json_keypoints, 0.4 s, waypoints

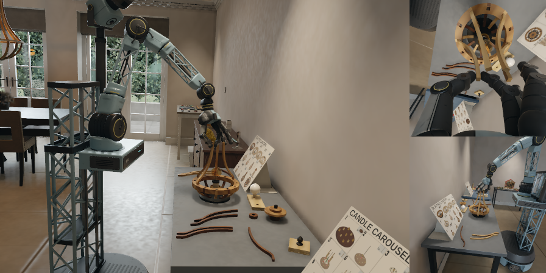R 557 184 308, 21 -21 -96, 80 60 4, 7, tips 0 -16 176, 30 94 176, 0 14 179, -30 95 176. Base. Camera 655 -1475 674, -8 98 -20, 99 10 5
{"arm": {"points": [532.1, 208.5, 422.6, 546.2, 175.7, 307.3, 567.7, 191.8, 308.5], "thumb": [0.0, -15.7, 175.9], "index": [30.3, 94.2, 176.3], "middle": [0.0, 14.4, 178.8], "ring": [-30.3, 94.9, 176.5]}, "base": [0.0, 0.0, 0.000]}

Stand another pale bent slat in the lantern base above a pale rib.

{"arm": {"points": [532.1, 208.6, 429.1, 543.4, 173.8, 313.6, 570.4, 193.9, 315.1], "thumb": [0.0, -20.2, 176.0], "index": [30.3, 106.4, 170.2], "middle": [0.0, 18.4, 178.1], "ring": [-30.3, 107.1, 170.4]}}
